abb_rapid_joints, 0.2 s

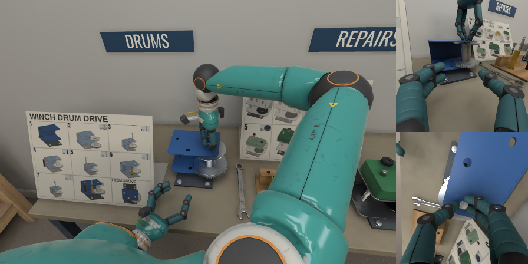R joints 99 68 -85 97 -81 80 -140, 501 -242 144, -1 -1 -100, 99 16 -1, 9, tips 0 -13 146, 12 12 147, -12 14 147. L joints 13 11 -55 112 -56 -26 148, 375 -122 75, 79 -61 0, -61 -79 -1, 62, tips 0 40 146, 12 -39 147, -12 -39 147. Torso joints 463. Base. Camera -11 -182 648, 75 -4 -66, -10 -99 -6
T_ROB_R: MoveAbsJ [99.0,67.7,-84.8,96.8,-81.2,80.3,-139.8], vmax, fine, tool0;
T_ROB_R: g_MoveTo 9.4;
T_ROB_R: Set_thumb [0.0,-13.4,146.3];
T_ROB_R: Set_index [11.5,12.3,147.3];
T_ROB_R: Set_middle [-11.5,14.1,146.9];
T_ROB_L: MoveAbsJ [12.8,10.8,-54.8,112.4,-55.7,-26.3,147.8], vmax, fine, tool0;
T_ROB_L: g_MoveTo 62.0;
T_ROB_L: Set_thumb [0.0,40.2,145.7];
T_ROB_L: Set_index [11.5,-38.9,146.6];
T_ROB_L: Set_middle [-11.5,-39.1,146.9];
Set_torso [462.9];
Set_base [0.0,0.0,0.0];

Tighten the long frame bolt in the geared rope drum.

T_ROB_R: MoveAbsJ [99.4,67.7,-85.9,96.7,-80.7,79.4,-115.3], vmax, fine, tool0;
T_ROB_R: g_MoveTo 5.7;
T_ROB_R: Set_thumb [0.0,-12.8,145.9];
T_ROB_R: Set_index [11.5,6.6,146.2];
T_ROB_R: Set_middle [-11.5,14.2,146.1];
T_ROB_L: MoveAbsJ [12.7,10.7,-54.8,112.3,-55.8,-26.2,147.8], vmax, fine, tool0;
T_ROB_L: g_MoveTo 63.0;
T_ROB_L: Set_thumb [0.0,40.6,145.7];
T_ROB_L: Set_index [11.5,-39.2,146.7];
T_ROB_L: Set_middle [-11.5,-39.0,147.0];
Set_base [-0.1,0.0,0.0];
